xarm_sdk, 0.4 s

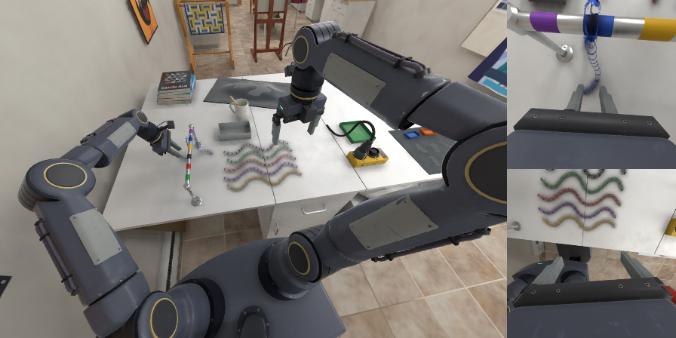R 349 -277 292, 0 0 -100, 0 -100 0, 110. L 658 103 52, 7 -36 -93, -98 16 -14, 30. Camera 41 -27 637, 55 -22 -81, -37 -93 0
right.set_servo_cartesian([349.2, -277.5, 291.5, -180.0, 0.1, 0.0])
right.set_gripper_position(850)
left.set_servo_cartesian([657.8, 102.6, 52.5, -171.6, -20.0, -102.3])
left.set_gripper_position(232)

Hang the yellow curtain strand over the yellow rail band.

left.set_servo_cartesian([656.8, 102.2, 58.6, -172.2, -19.9, -101.6])
